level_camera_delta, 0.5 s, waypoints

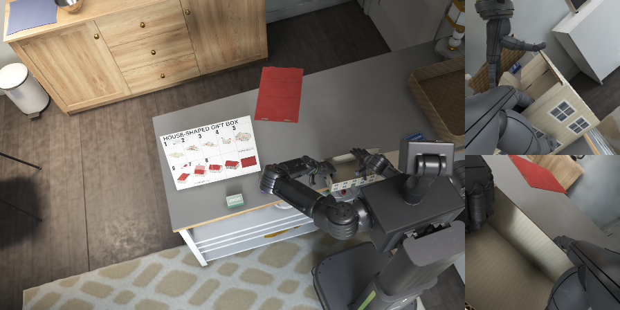R 382 1707 896, 0 100 -3, -22 3 97, 81, tips 14 -32 89, 23 119 83, 4 129 85, -15 122 82, -32 104 71. L 239 1735 867, 12 99 3, -96 12 -27, 14, tips 13 -28 104, 18 -53 105, 3 -55 104, -11 -57 102, -23 -57 91. Base. Camera 2518, -10 86 50, 99 12 0

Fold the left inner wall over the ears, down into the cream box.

R501504500500500500500t499501501i497504495m500500499r500505493l500500500 L506505502496499513519t500512500i500492500m500492500r500492500l500492500 B500500499
